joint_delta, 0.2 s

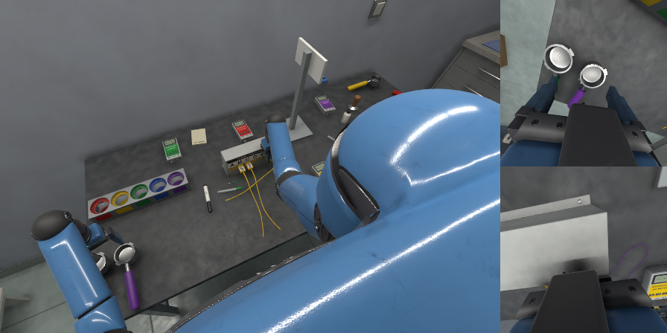R joints 34 30 59 0 -88 -21, 515 -512 60, 0 0 -100, -23 -97 0, 27. L joints -2 16 94 0 -110 2, 526 203 142, 0 0 -100, 0 -100 0, 94. Torso joints 804. Base. Camera 87 -45 880, 45 -36 -82, -62 -78 0

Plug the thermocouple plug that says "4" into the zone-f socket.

R500498503500501497512 B500500500
